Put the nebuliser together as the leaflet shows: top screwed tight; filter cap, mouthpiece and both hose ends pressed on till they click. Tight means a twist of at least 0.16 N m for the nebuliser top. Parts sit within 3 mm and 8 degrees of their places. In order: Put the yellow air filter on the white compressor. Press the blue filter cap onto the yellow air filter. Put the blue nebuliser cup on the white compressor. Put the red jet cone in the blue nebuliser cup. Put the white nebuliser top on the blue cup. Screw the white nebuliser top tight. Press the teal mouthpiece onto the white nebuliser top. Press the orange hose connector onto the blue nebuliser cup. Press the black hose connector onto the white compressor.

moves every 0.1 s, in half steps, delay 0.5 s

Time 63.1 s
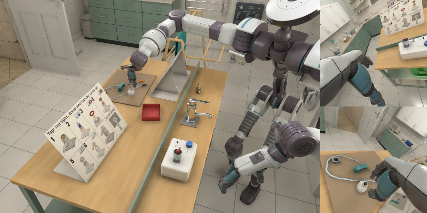C538 R457724587500600500469500595035t521530653i534586655m509586655e530646652 L575692375500600500598500518119t522514652i530370654m506370654e711663380

R479524498
R475536499t500502500m500499500
R479540498t500505500i500496500m500496500
R489536500t500506500i500495500m500495500
R496522500t500505500i500495500m500495500
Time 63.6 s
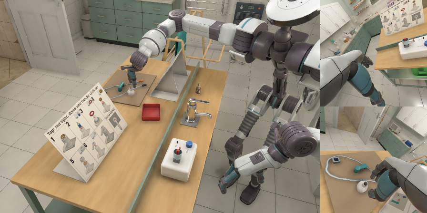C538 R457724587500600500469500595035t521530653i534586655m509586655e530646652 L575692374500600500598500518119t522514652i530370654m506370654e711663380

R500510500t500504500i500495500m500495500
Rt500504500i500495500m500495500
Rt500504500i500495500m500495500
Rt500504500i500495500m500495500
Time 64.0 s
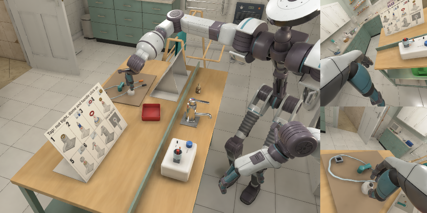C538 R452731586500600500469500595033t521532653i534586655m509585655e527645649 L575692374501600500598499518119t522514652i530370654m506370654e711663380

Rt500504500i500495500m500495500
Rt499500500i500494500m500499500
Rt500505498i499498499m500497498
Rt501513496i499496498m500494497
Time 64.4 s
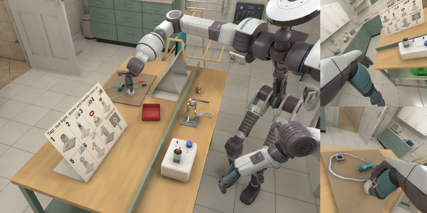C538 R452734586500600500469500595020t522538653i534579655m509578655e526646648 L575692374500600500598500518119t522514652i530370654m506370654e711663380

Rt502516495i499496498
Ri499495498
R502492501i499494498m499493497
R504480501
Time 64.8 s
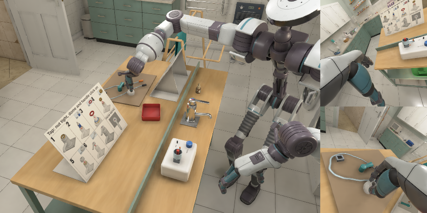C538 R452733586500600500469500595014t522540654i534574655m509574655e526646648 L575692374500600500598500518119t522514652i530370654m506370654e711663380

R508460490500496500500
R513442473500492500500
R526442446500484500500
R538460416500476500500i498493498
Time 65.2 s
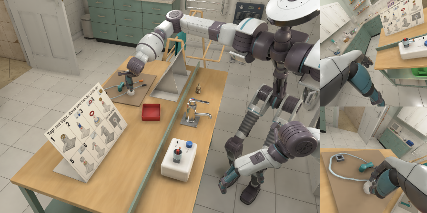C538 R452734586500600500469500595012t522542653i534574655m509574654e526646648 L575692374501600500598500518119t522514652i530370654m506370654e711663380

R545474397500472500500t501515495i498492497m500492496e471484465 Le498500499
R546480391501470498500t501517495i498491497m500491496
R550476386500468500500t501518494
R552474385500468500500i498491497
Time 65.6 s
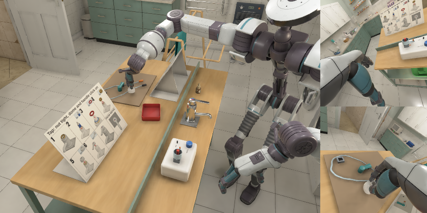C538 R453726584499600500467500594011t522542653i534574654m509574654e527645649 L575692375501600500598500518119t522514652i530370654m506370654e711663380

R549478394500472500500
R547478394498470499500
R547480394498470499500t501515495i499492497m499492497e464476434
R549480394501470498500t501513496i499493498m499493498e465472432
